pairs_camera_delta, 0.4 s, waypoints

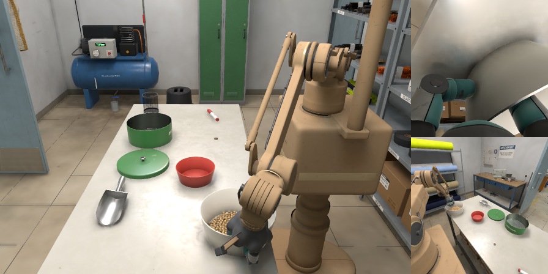R 103 275 842, -6 69 72, -17 -72 67, 3, tips 0 -17 108, 8 5 109, -8 4 109. Camera 663, 0 -89 -45

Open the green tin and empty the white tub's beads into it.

position x=+0 y=-14 z=-6 rotation rx=-0.2 ry=-0.3 rz=-0.3 grip=-3 thumb thumb_x=+0 thumb_y=+9 thumb_z=-8 index index_x=-14 index_y=-8 index_z=-18 middle middle_x=+14 middle_y=-8 middle_z=-18
